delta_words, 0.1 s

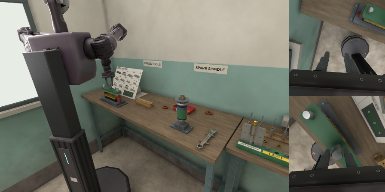R -351 388 1306, 0 100 -1, 97 0 24, 35. L -618 245 1322, 0 100 0, 87 0 -50, 38. Base. Camera 561, -3 37 93, 100 8 0

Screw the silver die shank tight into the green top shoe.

R right 1 ccw 27 L right 0 B500500500
